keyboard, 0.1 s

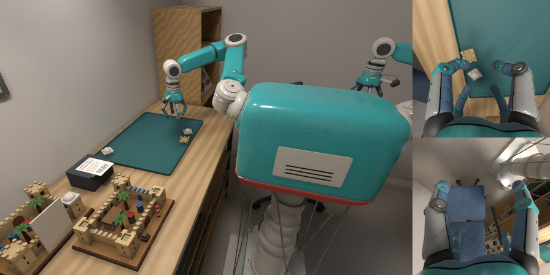R 653 371 863, 0 100 0, -96 0 27, 126, tips 0 -73 123, 72 0 123, 0 72 123, -72 0 123. L -142 480 937, -1 100 0, -91 -1 -42, 58, tips 0 35 123, 36 0 123, 0 -36 123, -35 0 123. Base. Camera 632, 1 54 84, 100 -1 0

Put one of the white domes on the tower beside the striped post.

L> d11 f9 w18 e3
